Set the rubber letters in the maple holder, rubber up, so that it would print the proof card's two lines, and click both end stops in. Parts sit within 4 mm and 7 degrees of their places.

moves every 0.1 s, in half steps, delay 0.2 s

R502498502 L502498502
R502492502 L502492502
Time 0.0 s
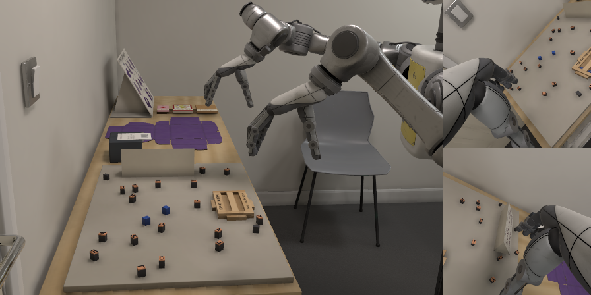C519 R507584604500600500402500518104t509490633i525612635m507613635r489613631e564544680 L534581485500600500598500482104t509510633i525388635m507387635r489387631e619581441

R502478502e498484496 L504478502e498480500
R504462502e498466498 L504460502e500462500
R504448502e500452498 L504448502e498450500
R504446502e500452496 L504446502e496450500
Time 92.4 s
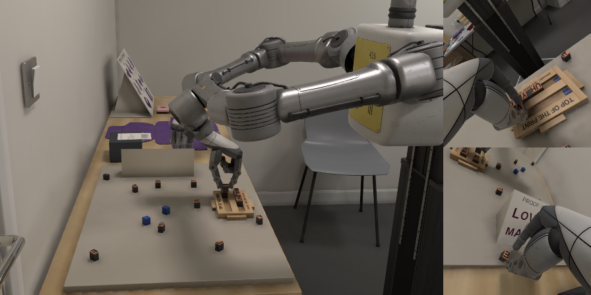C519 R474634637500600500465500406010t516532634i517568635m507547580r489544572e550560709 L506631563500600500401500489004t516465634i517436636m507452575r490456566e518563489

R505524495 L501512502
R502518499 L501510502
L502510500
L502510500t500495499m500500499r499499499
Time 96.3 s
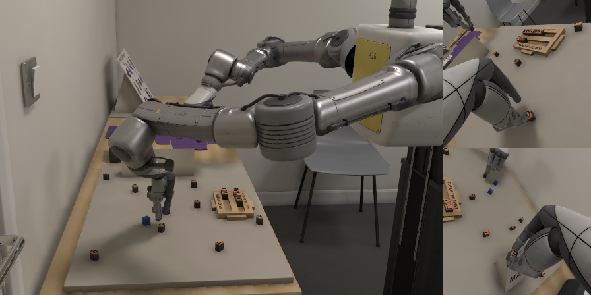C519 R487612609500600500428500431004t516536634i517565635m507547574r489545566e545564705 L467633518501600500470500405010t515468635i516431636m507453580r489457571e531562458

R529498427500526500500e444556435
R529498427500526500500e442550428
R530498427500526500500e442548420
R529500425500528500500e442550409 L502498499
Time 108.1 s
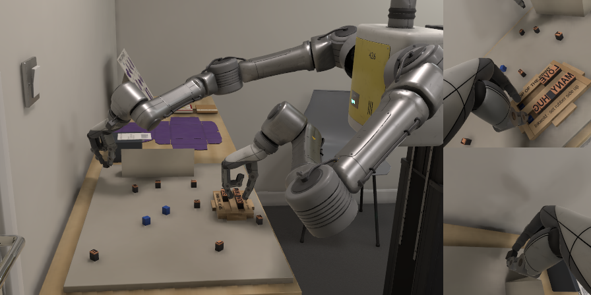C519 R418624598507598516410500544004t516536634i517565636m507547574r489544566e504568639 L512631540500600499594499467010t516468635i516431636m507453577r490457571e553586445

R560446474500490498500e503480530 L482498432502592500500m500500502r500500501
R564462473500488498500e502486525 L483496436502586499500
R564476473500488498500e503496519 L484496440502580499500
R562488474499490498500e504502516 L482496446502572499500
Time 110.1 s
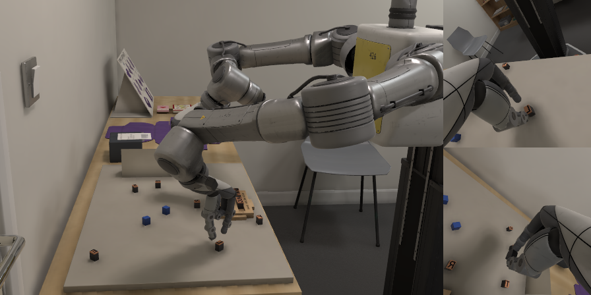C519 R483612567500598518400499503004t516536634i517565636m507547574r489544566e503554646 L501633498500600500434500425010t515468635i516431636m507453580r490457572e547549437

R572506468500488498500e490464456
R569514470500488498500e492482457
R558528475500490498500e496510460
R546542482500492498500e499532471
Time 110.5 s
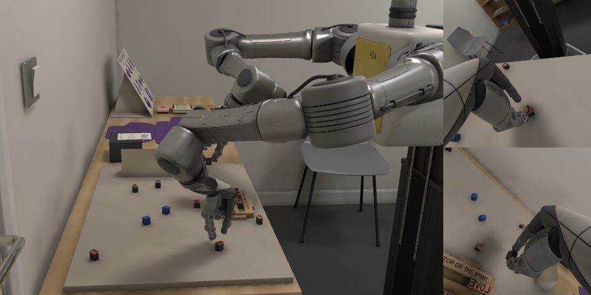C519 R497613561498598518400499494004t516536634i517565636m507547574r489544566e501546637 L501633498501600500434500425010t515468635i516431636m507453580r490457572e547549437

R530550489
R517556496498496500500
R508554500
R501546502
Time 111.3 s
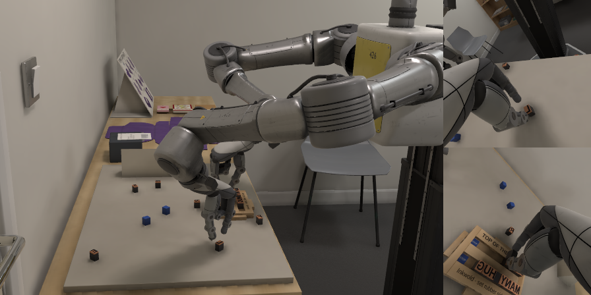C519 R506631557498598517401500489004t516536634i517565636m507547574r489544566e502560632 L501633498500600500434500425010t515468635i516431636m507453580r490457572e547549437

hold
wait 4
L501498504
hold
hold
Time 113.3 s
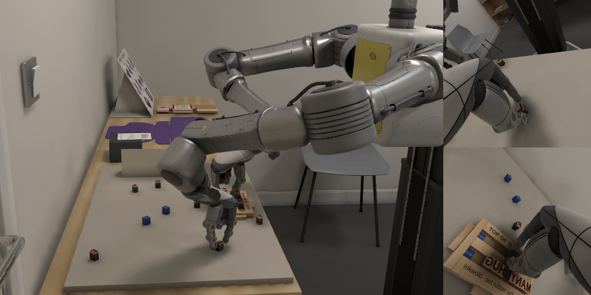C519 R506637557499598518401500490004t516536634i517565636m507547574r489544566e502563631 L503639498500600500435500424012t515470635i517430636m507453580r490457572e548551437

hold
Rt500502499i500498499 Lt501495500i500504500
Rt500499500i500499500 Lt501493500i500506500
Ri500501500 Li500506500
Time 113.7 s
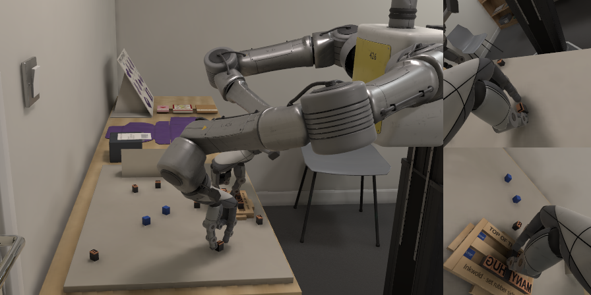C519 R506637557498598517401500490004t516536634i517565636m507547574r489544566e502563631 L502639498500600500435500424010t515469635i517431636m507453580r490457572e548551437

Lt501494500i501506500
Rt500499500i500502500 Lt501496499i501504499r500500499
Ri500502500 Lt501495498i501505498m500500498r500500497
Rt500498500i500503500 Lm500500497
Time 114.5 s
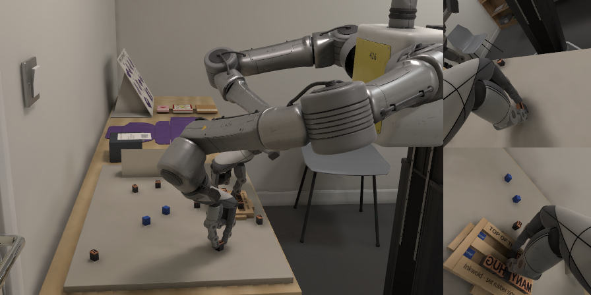C519 R506636557499598517401500490009t516533634i517569635m507547574r489544566e502563631 L502638498500600500435500424004t516464634i517435636m507453575r490456567e548551437

R500422506i500499500m500499503r500499503e493450511 L502448523500474500500
R489408518498502500500m500499504r500499504e494432525 L504452540500454500500
R472406536m500499504r500499504 L507472555500434500500m500500498r500500499
R454426563496502499500 L508492566500420502500e523478483
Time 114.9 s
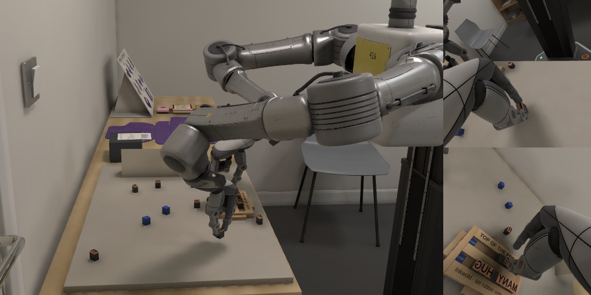C519 R504621559499599517400500490009t516532634i517569636m507546577r489543569e501553634 L503629503500600500454500411004t516464634i517435636m507453575r490456566e551545434

R434450584494502500500m500501502 L505498571500414502500e513472491
R430478592494502500500 L505498569501418502500
R436492585496502499500m500501501 L507498564501428502500
R442498574496502499500 L511498556504436501500e511538490
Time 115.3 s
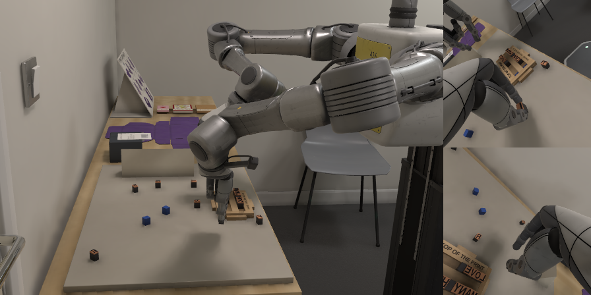C519 R493612573499599513400500491009t516532634i517569636m507547579r489543571e505544655 L503629515500600498504498400004t516464634i517435636m507453573r490456565e554540432

R440498574496504501500m500500501 L513500557504434501500
R437500579496504501500e540488580 L510502560501428502500
R429498587494504500500e545482577 L508500566501422504500
R425498595494502500500e549486578 L507498572501416504500
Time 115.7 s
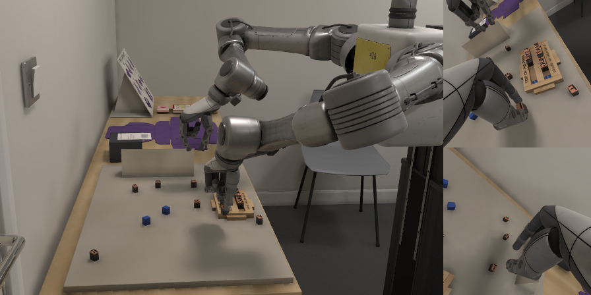C519 R478612591500599510400501494009t516532634i517569636m507547580r489543571e512541673 L505629528502600499555498417004t516464634i517435636m507453573r490456565e556552431

R423498601494502500500e549490568 L504498573501412504500
R421498602493504502500e547486561 L504498575499412504500
R422502600491504502500 L507500572500414502500
R422506598494504500500 L507500570500416502500
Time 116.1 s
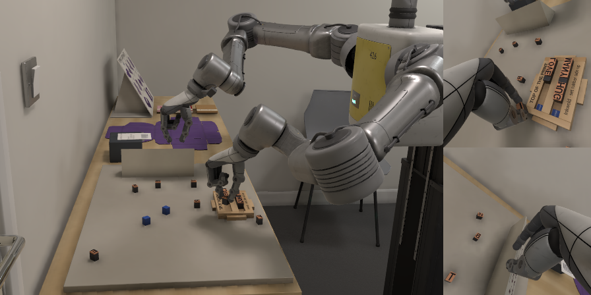C519 R462612611500600505400501496009t516532634i517569636m507547580r489543571e522538687 L506628543501600500593499463004t516464634i517435636m507453573r490456565e549577443

R427520593494504500500 L508502560498428501500
R434542583493502502500 L505504545498448501500
R449566564495502503500 L504508526498468501500e478528563
R470582536e491550494 L504512509
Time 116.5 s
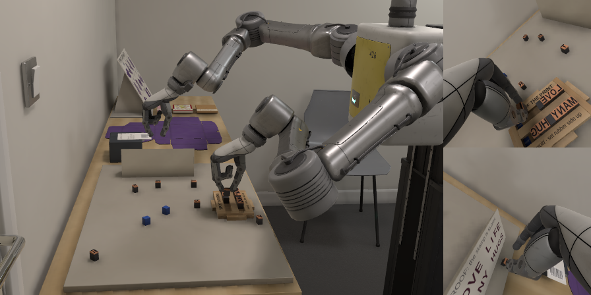C519 R448617627501600501400501497009t516532634i517569636m507547580r489543571e528539694 L506629553501600501600499504004t516464634i517435636m507453573r490456565e539592466

R489580512e487548486 L504510499
R500560498 L503504497
R503532497
R505514497
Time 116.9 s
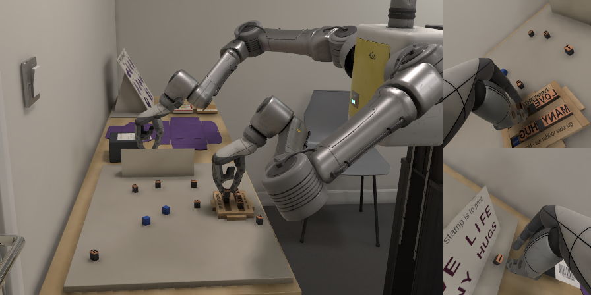C519 R443632632500600500400500498009t516532634i517569636m507547580r489543571e527547693 L507631554500600500599500511004t516464634i517435636m507453573r490456565e538594469

hold
hold
R502498499
hold
hold
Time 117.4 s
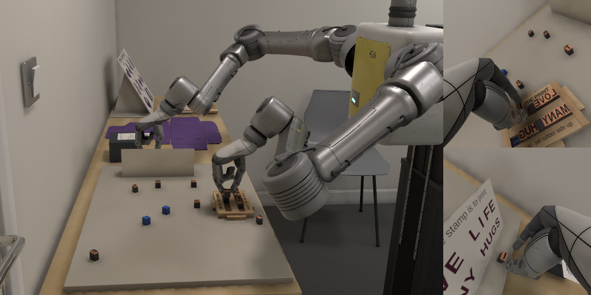C519 R444634632500600500400500498009t516532634i517569636m507547580r489543571e527549693 L507631554500600500599500511004t516464634i517435636m507453573r490456565e538594469

L503498497
L503498495
hold
hold
hold
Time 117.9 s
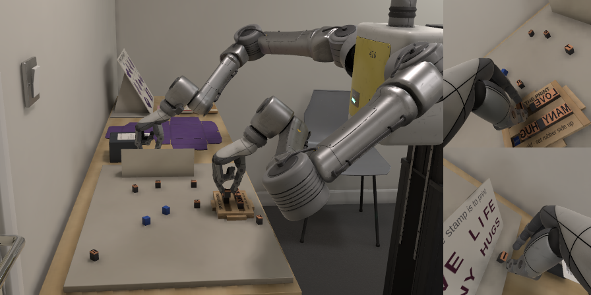C519 R444634632500600500400500498009t516532634i517569636m507547580r489543571e527549693 L507631554500600500599500511004t516464634i517435636m507453573r490456565e539594469

R503504488t500498500i500502500 L500508500500496500500
R503514480 L500518502500492500500
R502522484i499502500 L500518502
R502524492 L500514502
R502516499500500500500 L501512502
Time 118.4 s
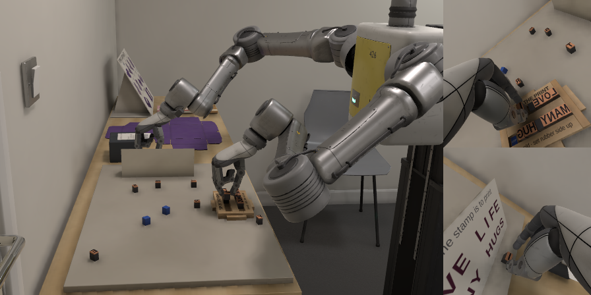C519 R444637630500600500400500498012t515531634i517570636m507547580r489543571e526552691 L506634554500600500599500514004t516464634i517435636m507453573r490456565e539596470

L504512501
L502510500
L502506500
L502504499
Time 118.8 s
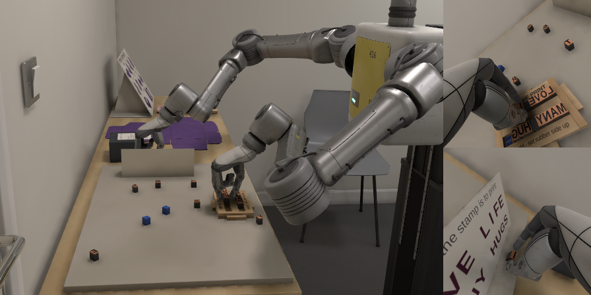C519 R444639630500600500400500498012t515531634i516570636m507547580r489543571e526553691 L506636555500600500599500514004t516464634i517435636m507453573r490456565e540597471

R502498499 L502502499
hold
hold
hold
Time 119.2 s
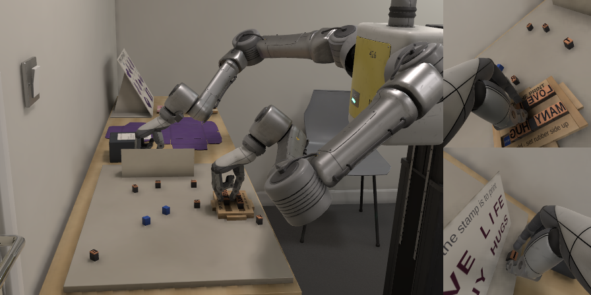C519 R444639630500600500400500498012t515531634i516570636m507547580r489543571e526553691 L506637555500600500599500514004t516464634i517436636m507453573r490456565e540597471

hold
hold
R503496497
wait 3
Rt500503500i500496500 Lt501498499i500502499
Rt501505500i501494500 Lt500499500i500501500
Ri501494500 Lt500501500i500499500
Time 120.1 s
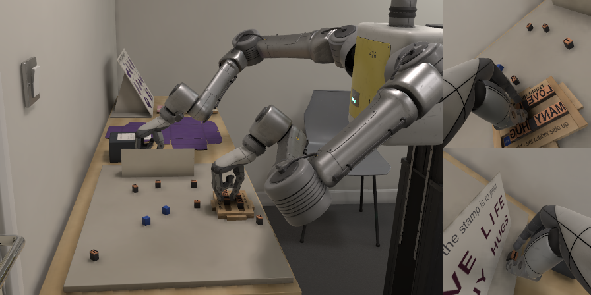C519 R444639630500600500400500498011t515531634i516570636m507547580r489543571e526553691 L506637555500600500599500514004t516464634i517435636m507453573r490456565e540597471

Rt501504500i501494500
Rt500501500i500496500 Lt500501500i500498500
Rt500503499i500496498m500500499 Lt500501500
Rt500504499m500500497r500501498 Lt499503500i499497500
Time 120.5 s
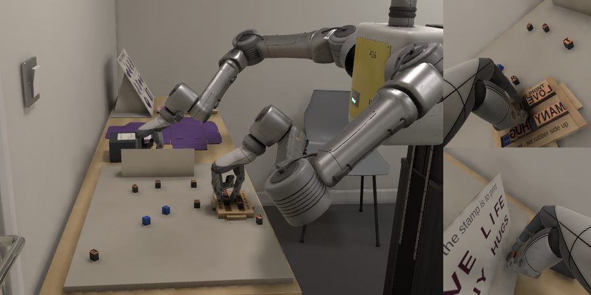C519 R444639630500600500400500498005t516535634i517564636m507547580r489543571e526553691 L506637555500600500599500514006t516465634i517434636m507453573r490456565e540597471

Rt501507499i501495499m500500496r500500497 Li499496500
Rr500500497 Lt499504500
Ri501494499m500500497r500500497 Li500499500
R502494499 L502492499t499504500i500501500
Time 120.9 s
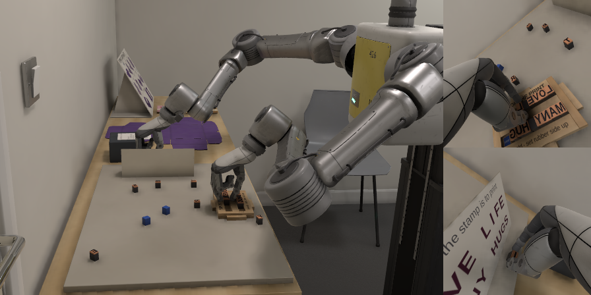C519 R444639630500600500400500498004t516536635i517564636m507547577r489543568e526553691 L506637555500600500599500514009t516466634i516430636m507453573r490456565e540597471

R502490499 L502478499
R502476499 L496468491500502502500
R502462499 L484466480500506502500
R500448498 L463476460500512500500t500498500m500500502r500501503
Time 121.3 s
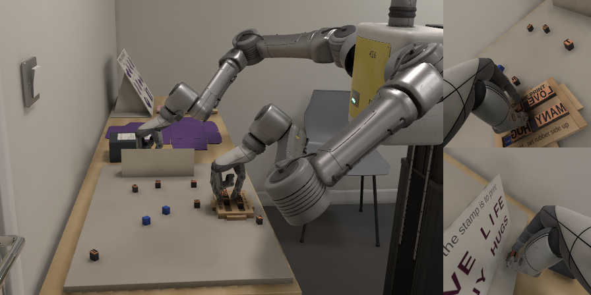C519 R444638630500600500400500498004t516535635i517564636m507547575r489544566e526552691 L506634555500600500599500514012t515470634i516431636m507453573r490456565e539596470

R501438496e498460501 L438488435500520500500m500499504r500501504e511446422
R503432495e500456502 L420496416500524500500r500501504e524440405
R506430493e501458502 L412498408502528500500t500499500m499500502r500500503e531436409
R512432486e502462500 L408498405502530500500m499500502e532436419
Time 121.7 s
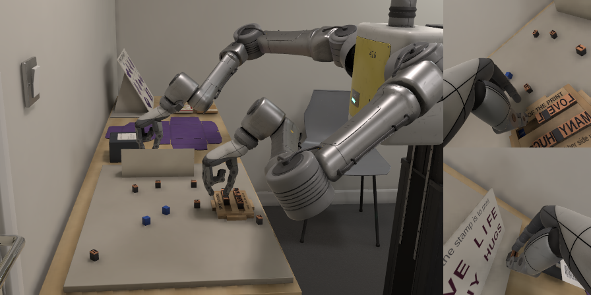C519 R444627630500600500400500498004t516535635i517564636m507547575r489544566e527545692 L497631545500600499600500503010t515468634i516431636m507452576r490457569e541586457

R520436476 L408498405502530500500
R532446463 L407498403501530502500m500500502
R541458450500498498500 L407496403501530502500
R546472441 L407498403501530502500
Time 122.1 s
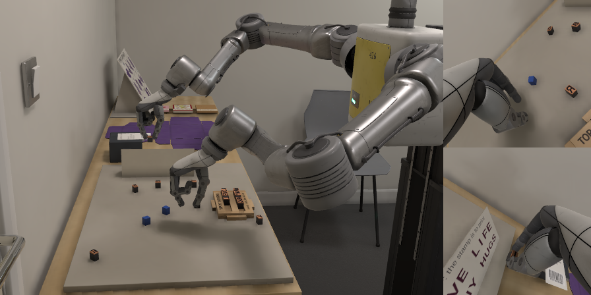C519 R448613625500600500400500498004t516536635i517564636m507547575r489544566e528538693 L475631524501600499598499480010t516468634i517431636m507452578r490457571e547574443

R548484438500498500500 L408498405501528502500m500501501
R551494436500498500500 L408498405502528500500
R553498435500496500500e476502473 L406496405500530500500m500500501
R553500435 L408498407500530502500
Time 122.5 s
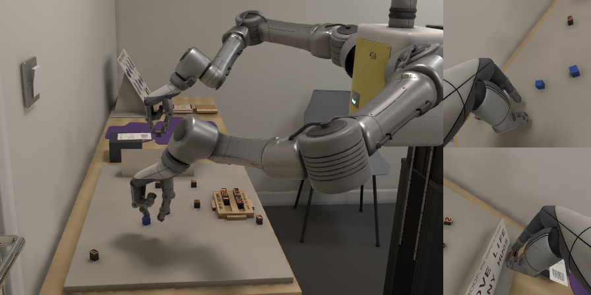C519 R457609613500600500400500497004t516536635i517564636m507547575r489544566e526537691 L457631505501600500592499460009t516468634i517431636m507453580r490457571e547564439

R551498436 L413502410500526502500
R551500436500498498500 L428506424500522502500
R551498436500496498500 L449510450500518502500
R553498437 L474512473500510502500
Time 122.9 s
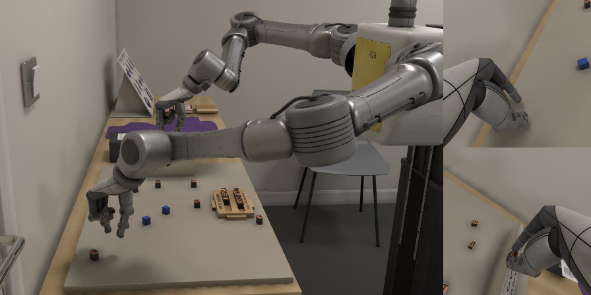C519 R467609600500600500400500495004t516536635i517564636m507547575r489544566e520538685 L438632487501600500582499443010t516468634i517431636m507453580r490457571e539558446

R552498439498498500500e470506453 L492504490
R555498437
R553498437500496500500
R551498436
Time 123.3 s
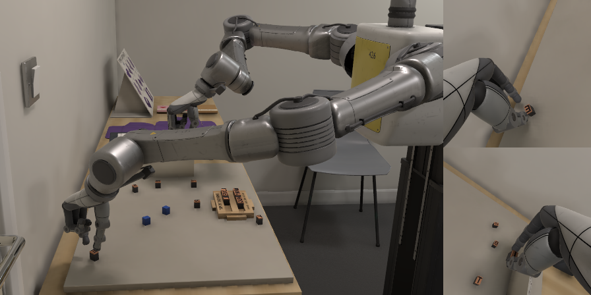C519 R477609588500600500400500493004t516536635i517564636m507547575r489544566e514540676 L435633483500600500580500440010t516468634i517431636m507453580r490457571e537561449

R551500436
R551500436500498498500
R553498437e470508431
R553498437500498500500e473506427
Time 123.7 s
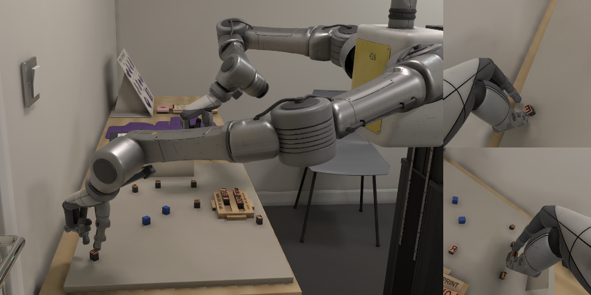C519 R487609575500600500400500492004t516536635i517564636m507547575r489544566e508543664 L435633483500600500580500440010t516468634i517431636m507453580r490457571e537561449

R553498437500496500500e475510426
R550502440e479514427
R547504444e483518428
R542506449498498500500e487514435
